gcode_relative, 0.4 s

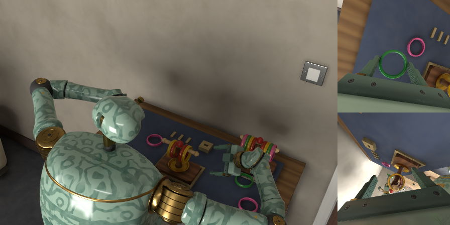R 489 -210 972, 14 82 -56, -78 -26 -57, 95. L 486 209 943, 28 -13 -95, 11 -98 17, 75. Base. Camera -607 -587 2085, 70 38 -61, 50 -86 3

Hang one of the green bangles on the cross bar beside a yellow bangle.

T1 G91 G1 X19.1 Y-43.1 Z-8.5 A-20.6 B-6.8 C8.3 S95.0
T2 G91 G1 X-14.7 Y-55.1 Z21.0 A-18.7 B13.1 C9.0 S71.0
